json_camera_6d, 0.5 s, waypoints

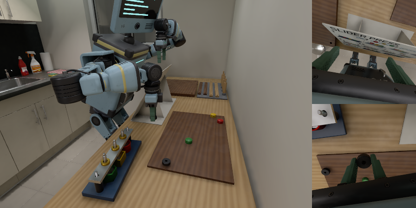R -12 58 771, 4 92 40, 11 -40 91, 31. L 38 -293 1106, 3 92 39, -29 38 -88, 110. Base. Camera 478, -3 -92 -39
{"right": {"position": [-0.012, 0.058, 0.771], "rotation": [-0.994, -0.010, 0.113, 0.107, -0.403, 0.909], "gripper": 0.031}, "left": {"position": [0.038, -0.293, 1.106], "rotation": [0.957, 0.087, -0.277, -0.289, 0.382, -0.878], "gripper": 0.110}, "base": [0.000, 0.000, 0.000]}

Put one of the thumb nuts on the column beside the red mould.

{"right": {"position": [-0.114, 0.074, 0.738], "rotation": [-0.972, -0.066, 0.224, 0.231, -0.400, 0.887], "gripper": 0.025}, "left": {"position": [0.038, -0.293, 1.106], "rotation": [0.957, 0.086, -0.277, -0.289, 0.383, -0.878], "gripper": 0.110}, "base": [0.000, 0.000, 0.000]}
